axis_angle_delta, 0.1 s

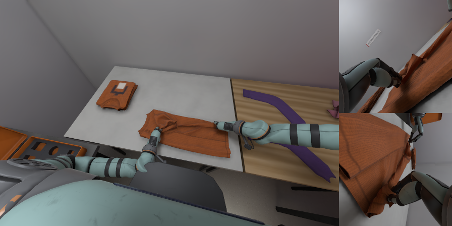R 439 -178 832, 57 1 -82, -1 100 0, 0, tips 12 29 105, 18 41 105, 3 42 106. L 338 126 833, 67 1 -74, -74 -1 -67, 0, tips 12 -41 104, 19 -44 106, 4 -36 104. Base. Head 12 52. Camera 112 15 1389, 53 13 -84, 21 -98 -2

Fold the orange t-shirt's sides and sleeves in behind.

right position: -0.1 -0.1 -0.1; gripper: 0.0; thumb: 0.3 2.0 -1.0; index: -0.1 -0.9 -0.6; middle: 0.1 -0.2 -0.4
left position: -0.1 -0.1 0.0; thumb: 0.3 -1.4 -0.8; index: -0.3 1.2 -0.6; middle: 0.0 -0.1 -0.1
head: 0.1 -0.1
